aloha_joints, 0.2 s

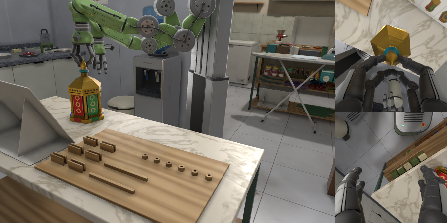R joints 13 -24 81 61 109 160 6, 451 -285 1000, 0 0 -100, 0 100 0, 126, tips 18 -74 147, 18 74 147, -18 74 147, -18 -74 147. L joints -23 24 73 14 123 144 -62, 569 -15 1087, 0 0 -100, 88 -48 0, 22, tips 18 19 145, 18 -19 146, -18 -5 146, -18 4 146. Torso joints 776. Base. Camera 729 1246 1315, -40 -84 -35, -91 42 3
[-0.410, 0.422, 1.266, 0.250, 2.151, 2.510, -1.081, 0.18, 0.018, 0.019, 0.145, 0.018, -0.019, 0.146, -0.018, -0.005, 0.146, -0.018, 0.004, 0.146, 0.231, -0.425, 1.410, 1.058, 1.910, 2.793, 0.107, 1.00, 0.018, -0.074, 0.147, 0.018, 0.074, 0.147, -0.018, 0.074, 0.147, -0.018, -0.074, 0.147, 0.776, 0.000, 0.000, 0.000]

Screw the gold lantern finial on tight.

[-0.406, 0.383, 1.316, 0.243, 2.136, 2.522, -1.589, 0.06, 0.018, -0.011, 0.129, 0.017, 0.024, 0.119, -0.018, 0.036, 0.112, -0.018, -0.038, 0.111, 0.231, -0.425, 1.406, 1.062, 1.911, 2.791, 0.109, 1.00, 0.018, -0.074, 0.147, 0.018, 0.074, 0.147, -0.018, 0.074, 0.147, -0.018, -0.074, 0.147, 0.777, 0.000, 0.000, 0.000]
